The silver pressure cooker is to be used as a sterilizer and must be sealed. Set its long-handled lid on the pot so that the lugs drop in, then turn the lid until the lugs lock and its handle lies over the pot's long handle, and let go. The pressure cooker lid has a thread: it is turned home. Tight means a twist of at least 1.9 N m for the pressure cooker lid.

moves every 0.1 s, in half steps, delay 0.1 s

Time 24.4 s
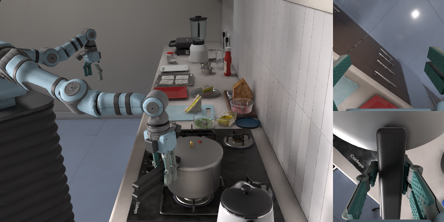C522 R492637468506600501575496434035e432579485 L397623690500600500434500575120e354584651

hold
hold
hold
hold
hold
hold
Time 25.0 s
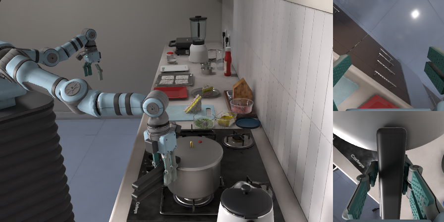C522 R492637468506600502575497434034e432578486 L397623689500600500433500575120e354584651

hold
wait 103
R500500500500500500500
hold
hold
hold
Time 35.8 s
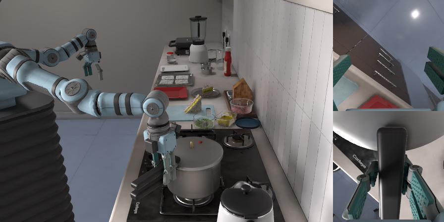C522 R492636468505600503575499433034e432578486 L397623689500600500433500575120e354584651

hold
R498498500500500500500
hold
hold
R502500499
R505500497497498497540
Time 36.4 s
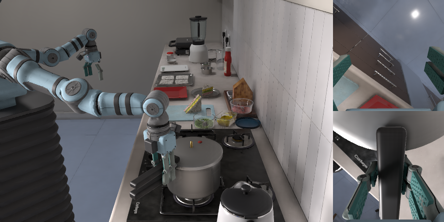C522 R491636468504600505574500433033e432578486 L397623689500600500434500575120e354584651

R509504496493498494540
R514504495491498494540
R509502496493500494534
hold
hold
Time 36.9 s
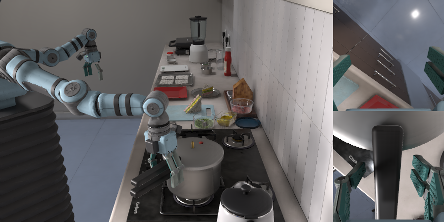C522 R493637467507600500574494433080e431579485 L397623689500600500434500575120e354584651

R500496500
R500488500
R498476500
R496460499
R494446500
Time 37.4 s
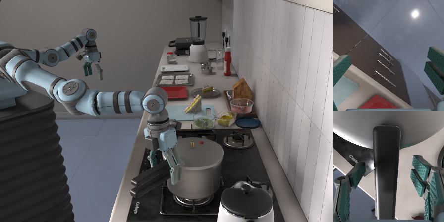C522 R493632467508600500574494433080e430577483 L397623689500600500433500575120e354584651

R492434500
R492426500
R492424500
R492428500
R494438500
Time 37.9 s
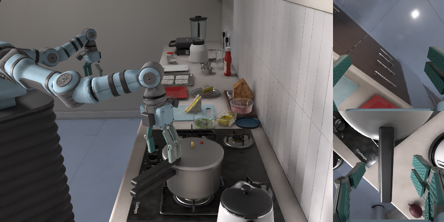C522 R492614467508600500574494433080e429571480 L397623689500600500434500575120e354584651

R494446500
R495456503
R496468501
R498484501
hold
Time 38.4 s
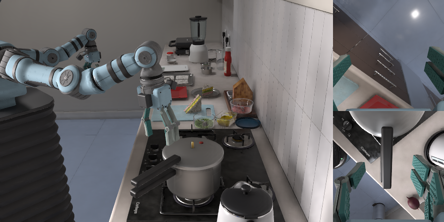C522 R491602467508600500574494433080e433567484 L397623689500600500434500575120e354584651

hold
hold
hold
hold
hold
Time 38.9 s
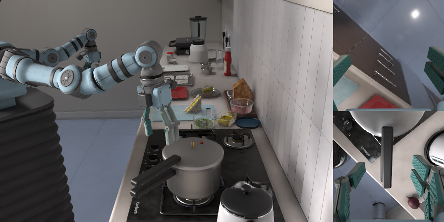C522 R491602467508600500574494433080e433567484 L397623689500600500434500575120e354584651

hold
hold
hold
hold
hold
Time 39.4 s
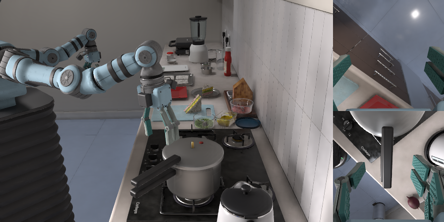C522 R491602467508600500574494433080e433567484 L397623689500600500434500575120e354584651

done
